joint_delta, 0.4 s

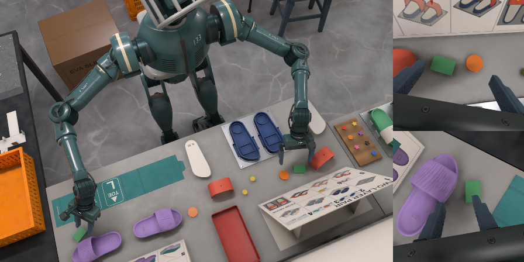R joints 64 67 -68 73 -126 65 57, 555 -586 79, 37 -39 -84, -72 -69 0, 45. L joints 61 49 -61 84 -116 65 15, 614 290 77, 48 -15 -86, -28 -96 1, 108. Torso joints 342. Base. Camera 929 -213 1364, -42 12 -90, 36 93 -4

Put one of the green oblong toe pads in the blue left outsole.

R494444501355478468516500 L495458505359552440339500 B500500500
